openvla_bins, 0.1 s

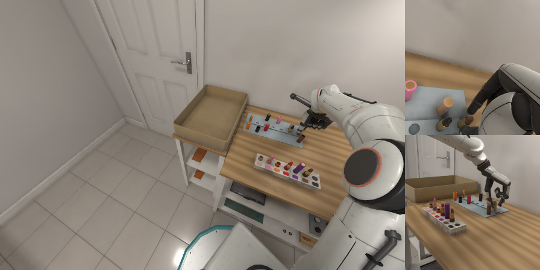R 556 -32 766, -1 66 75, 83 -41 37, 11, tips 21 43 177, 22 90 178, 9 61 105, -14 57 93, -31 55 84. Base. Camera 611, 0 -66 -75

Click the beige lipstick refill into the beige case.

128 129 130 128 128 128 9 128 130 128 128 126 128 128 128 128 128 128 128 128 128 128 128 128 128
